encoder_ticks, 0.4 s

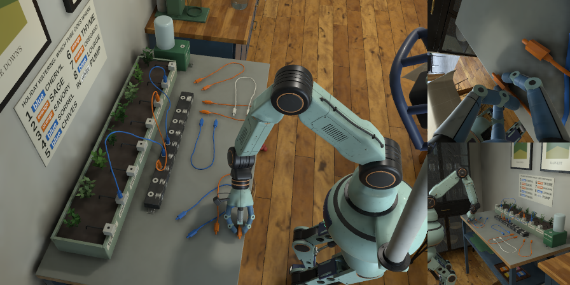R joints 3 38 121 64 46 19, 359 141 837, -11 65 -75, 11 -74 -66, 23, tips 0 26 109, 15 7 146, -15 7 146. Torso joints 275. Base. Camera 342 780 2072, 11 -63 -77, -98 -17 1
2084,2482,3419,2780,2576,2263,23,0,26,109,15,7,146,-15,7,146,275,0,0,2048

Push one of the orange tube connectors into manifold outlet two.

2084,2479,3420,2777,2577,2267,28,0,26,109,15,12,147,-14,14,148,275,0,0,2048
